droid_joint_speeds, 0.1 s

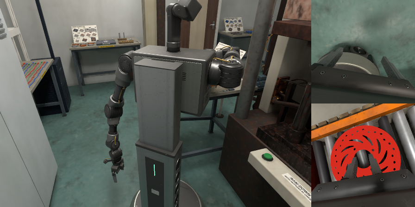R joints 89 -2 -102 62 -52 -9 -64, 681 62 931, 40 30 -87, 60 -80 0, 32. L joints 1 29 -122 44 15 -18 -145, -22 384 388, 0 0 -100, 98 18 0, 110. Torso joints 753. Base. Camera -808 -339 1549, 78 40 -48, 44 -90 -2

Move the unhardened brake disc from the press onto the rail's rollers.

[-0.01, -0.05, -0.02, -0.08, -0.02, 0.04, -0.02, 0.80, 0.00, 0.00, 0.00, 0.00, -0.01, 0.00, 0.00, 0.00, 0.000, 0.000, 0.000, 0.00]
